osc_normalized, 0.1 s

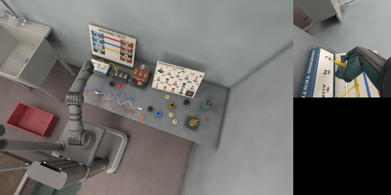R 643 227 146, 38 -10 -92, 58 80 16, 3, tips 15 27 90, 16 48 91, 5 38 53. Base. Camera 127 -429 1416, 30 9 -95, 34 -94 2

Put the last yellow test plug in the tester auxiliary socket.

[0.033, -0.058, 0.019, -0.088, -0.069, -0.032, 1.00, 0.000, 0.000, 0.000, 0.000, 0.000, 0.000, 0.000, 0.000, 0.000, 0.000, 0.000, 0.000]
